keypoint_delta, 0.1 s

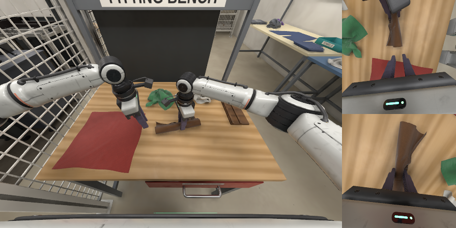R 56 492 354, 0 100 0, -26 0 97, 27. L -119 412 310, 17 98 4, 26 0 -97, 25. Base. Head 0 49. Camera 1368, 0 75 66, 100 0 0

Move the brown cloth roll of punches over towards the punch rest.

R502500499498500503500500495 B500500500 E500500
